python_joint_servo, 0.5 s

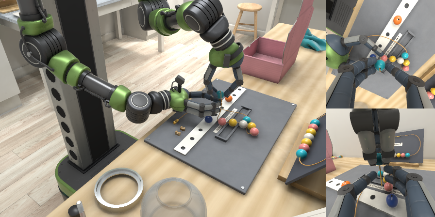R joints -13 -7 79 103 -53 -22, 558 7 64, 91 41 0, 41 -91 0, 14, tips 0 -16 146, 12 15 146, -12 15 146. L joints -30 18 94 -33 -88 -128, 566 11 107, 0 0 -100, 88 47 0, 17, tips 0 17 145, 12 -16 146, -12 -16 147. Torso joints 648. Base. Camera 824 -615 523, -49 65 -59, 80 60 0
right.servo_j([-0.235, -0.114, 1.384, 1.804, -0.922, -0.379])
right.gripper.move(0.014)
right.move_thumb(0.000, -0.016, 0.146)
right.move_index(0.012, 0.015, 0.146)
right.move_middle(-0.012, 0.015, 0.146)
left.servo_j([-0.523, 0.322, 1.639, -0.578, -1.542, -2.236])
left.gripper.move(0.017)
left.move_thumb(0.000, 0.017, 0.145)
left.move_index(0.012, -0.016, 0.146)
left.move_middle(-0.012, -0.016, 0.147)
torso.move(0.648)
base.move(0.000, 0.000, 0.000)

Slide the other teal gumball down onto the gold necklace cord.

right.servo_j([-0.235, -0.114, 1.385, 1.803, -0.921, -0.378])
right.gripper.move(0.004)
right.move_thumb(0.000, -0.011, 0.146)
right.move_index(0.012, 0.011, 0.146)
right.move_middle(-0.012, 0.010, 0.146)
left.gripper.move(0.002)
left.move_thumb(0.000, 0.014, 0.144)
left.move_index(0.012, -0.014, 0.145)
left.move_middle(-0.012, -0.012, 0.146)
